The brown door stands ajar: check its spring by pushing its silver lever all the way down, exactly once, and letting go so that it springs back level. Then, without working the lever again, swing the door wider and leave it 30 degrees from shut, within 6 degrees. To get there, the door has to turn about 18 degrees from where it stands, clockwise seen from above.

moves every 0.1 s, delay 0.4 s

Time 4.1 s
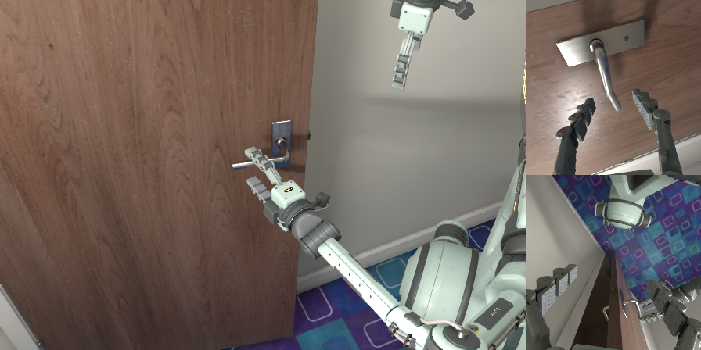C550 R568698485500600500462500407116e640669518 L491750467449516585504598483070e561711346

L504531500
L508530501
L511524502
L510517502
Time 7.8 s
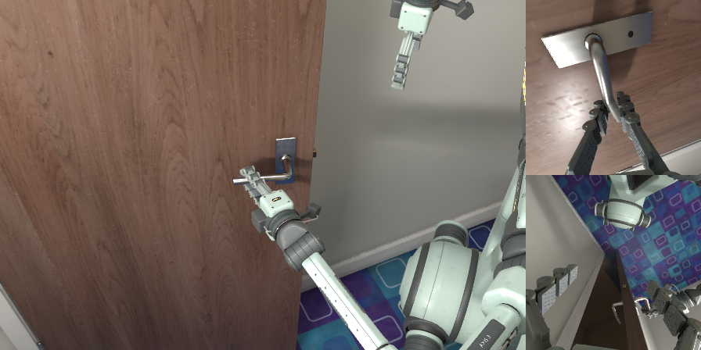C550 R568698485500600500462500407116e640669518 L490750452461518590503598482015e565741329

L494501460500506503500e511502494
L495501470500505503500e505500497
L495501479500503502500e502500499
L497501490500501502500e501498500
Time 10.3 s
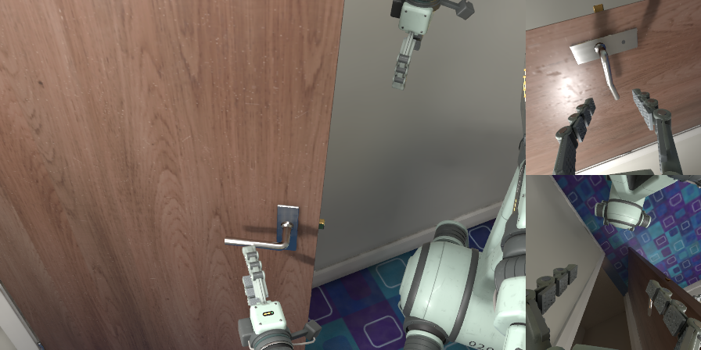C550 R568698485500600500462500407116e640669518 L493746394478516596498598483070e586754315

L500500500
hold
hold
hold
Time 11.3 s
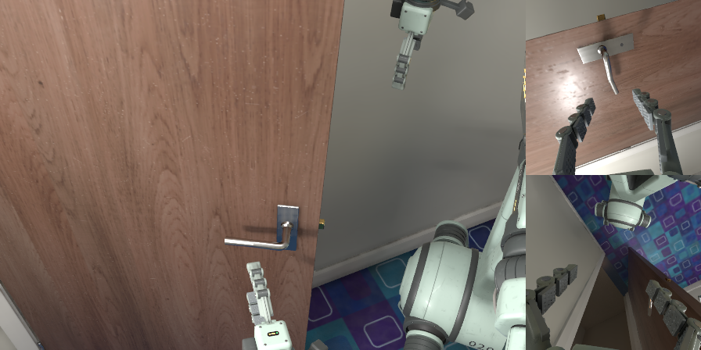C550 R568698485500600500462500407116e640669518 L494745391478516596498598483070e588756315

done
